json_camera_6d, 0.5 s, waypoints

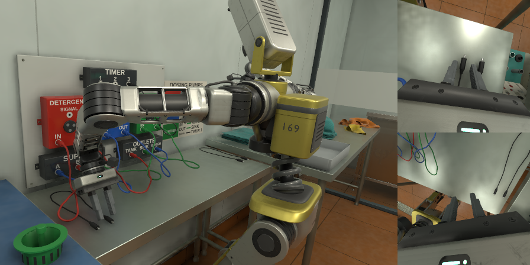R 171 -106 1266, -37 93 1, 14 4 99, 30. L -269 235 797, 32 94 -10, -63 13 -77, 30. Base. Camera 460, 8 -97 -24
{"right": {"position": [0.171, -0.106, 1.266], "rotation": [-0.918, -0.368, 0.144, 0.139, 0.042, 0.989], "gripper": 0.030}, "left": {"position": [-0.269, 0.235, 0.797], "rotation": [0.711, -0.305, -0.634, -0.628, 0.132, -0.767], "gripper": 0.030}, "base": [0.000, 0.000, 0.000]}

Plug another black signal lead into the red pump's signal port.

{"right": {"position": [0.171, -0.106, 1.266], "rotation": [-0.918, -0.368, 0.144, 0.138, 0.042, 0.989], "gripper": 0.030}, "left": {"position": [-0.270, 0.242, 0.798], "rotation": [0.711, -0.303, -0.634, -0.628, 0.132, -0.767], "gripper": 0.000}, "base": [0.000, 0.000, 0.000]}
